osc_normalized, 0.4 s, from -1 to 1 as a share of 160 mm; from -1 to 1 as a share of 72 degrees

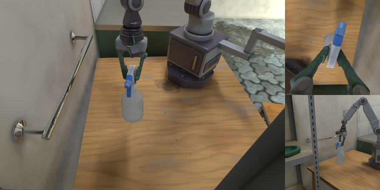R 388 10 968, 14 10 -99, 61 -79 0, 19. Camera 691 369 1353, -49 -50 -71, -72 69 1

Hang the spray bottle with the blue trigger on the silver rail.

[0.102, -0.064, 0.366, 0.014, -0.029, -0.410, 0.81]
